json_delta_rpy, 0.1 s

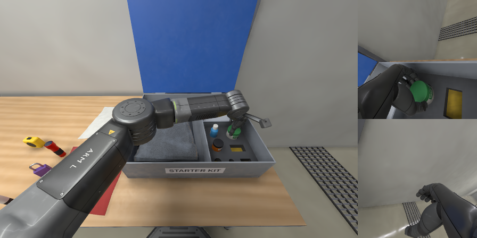R 399 -529 331, 24 -20 -95, 73 -62 31, 78, tips 15 0 124, 21 93 126, 4 93 125, -13 93 122, -27 92 108. L 500 -269 96, 0 0 -100, -68 74 0, 49, tips 15 -13 124, 21 -77 126, 4 -77 125, -12 -71 122, -27 -73 109. Base. Head 0 38. Camera 127 -4 524, 72 0 -69, 0 -100 0

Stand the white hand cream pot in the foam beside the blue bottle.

{"left": {"position": {"x": -0.1, "y": 0.0, "z": -0.5}, "grip": 0.36, "thumb": {"thumb_x": 0.3, "thumb_y": 6.8, "thumb_z": 1.2}, "index": {"index_x": 0.3, "index_y": -4.0, "index_z": 0.5}, "middle": {"middle_x": -0.5, "middle_y": -3.3, "middle_z": 0.8}}}
